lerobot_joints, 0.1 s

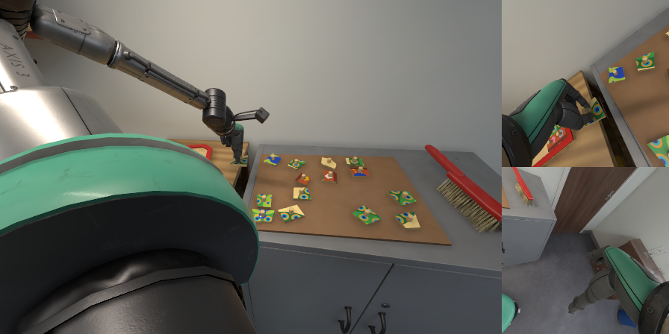R joints 108 96 -58 138 -82 94 -138, 319 -300 1205, 0 0 -100, 100 0 0, 96, tips 15 -12 123, 21 106 124, 4 106 125, -13 107 122, -28 104 102. L joints 27 136 -58 124 65 -32 85, 298 584 991, 0 0 -100, -61 -79 0, 1, tips 15 -34 125, 16 -56 126, 6 -44 66, -10 -41 59, -22 -41 54. Torso joints 288. Base. Head 60 35. Camera 79 77 1357, 36 71 -60, 86 -50 -7
{"right_j1.pos": 108.3, "right_j2.pos": 96.1, "right_j3.pos": -58.2, "right_j4.pos": 137.6, "right_j5.pos": -82.0, "right_j6.pos": 94.3, "right_j7.pos": -137.6, "right_grip.pos": 100, "right_thumb_x.pos": 15.0, "right_thumb_y.pos": -12.1, "right_thumb_z.pos": 123.1, "right_index_x.pos": 21.1, "right_index_y.pos": 105.7, "right_index_z.pos": 124.2, "right_middle_x.pos": 4.0, "right_middle_y.pos": 106.3, "right_middle_z.pos": 125.3, "right_ring_x.pos": -12.5, "right_ring_y.pos": 106.7, "right_ring_z.pos": 121.6, "right_little_x.pos": -28.1, "right_little_y.pos": 104.4, "right_little_z.pos": 102.2, "left_j1.pos": 27.5, "left_j2.pos": 135.6, "left_j3.pos": -58.3, "left_j4.pos": 123.9, "left_j5.pos": 65.3, "left_j6.pos": -32.1, "left_j7.pos": 85.3, "left_grip.pos": 1, "left_thumb_x.pos": 14.7, "left_thumb_y.pos": -33.9, "left_thumb_z.pos": 124.7, "left_index_x.pos": 15.9, "left_index_y.pos": -56.3, "left_index_z.pos": 126.2, "left_middle_x.pos": 6.3, "left_middle_y.pos": -43.8, "left_middle_z.pos": 66.4, "left_ring_x.pos": -10.3, "left_ring_y.pos": -40.9, "left_ring_z.pos": 59.5, "left_little_x.pos": -21.8, "left_little_y.pos": -40.7, "left_little_z.pos": 53.8, "t1.pos": 287.7, "forward.pos": 0.0, "left.pos": 0.0, "turn_left.pos": 0.0, "pan.pos": 60.1, "tilt.pos": 34.7}

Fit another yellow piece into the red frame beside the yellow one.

{"right_j1.pos": 108.3, "right_j2.pos": 96.0, "right_j3.pos": -58.2, "right_j4.pos": 137.7, "right_j5.pos": -82.0, "right_j6.pos": 94.3, "right_j7.pos": -137.6, "right_grip.pos": 100, "right_thumb_x.pos": 14.9, "right_thumb_y.pos": -12.0, "right_thumb_z.pos": 123.1, "right_index_x.pos": 21.1, "right_index_y.pos": 105.6, "right_index_z.pos": 124.3, "right_middle_x.pos": 3.9, "right_middle_y.pos": 106.3, "right_middle_z.pos": 125.3, "right_ring_x.pos": -12.6, "right_ring_y.pos": 106.7, "right_ring_z.pos": 121.6, "right_little_x.pos": -28.2, "right_little_y.pos": 104.3, "right_little_z.pos": 102.2, "left_j1.pos": 26.5, "left_j2.pos": 137.9, "left_j3.pos": -65.0, "left_j4.pos": 117.6, "left_j5.pos": 73.0, "left_j6.pos": -22.0, "left_j7.pos": 73.7, "left_grip.pos": 0, "left_thumb_x.pos": 15.1, "left_thumb_y.pos": -41.5, "left_thumb_z.pos": 122.8, "left_index_x.pos": 17.0, "left_index_y.pos": -48.9, "left_index_z.pos": 123.9, "left_middle_x.pos": 6.2, "left_middle_y.pos": -43.7, "left_middle_z.pos": 66.1, "left_ring_x.pos": -10.5, "left_ring_y.pos": -41.1, "left_ring_z.pos": 59.4, "left_little_x.pos": -21.4, "left_little_y.pos": -40.6, "left_little_z.pos": 53.7, "t1.pos": 287.7, "forward.pos": 0.0, "left.pos": 0.0, "turn_left.pos": 0.0, "pan.pos": 60.0, "tilt.pos": 34.7}
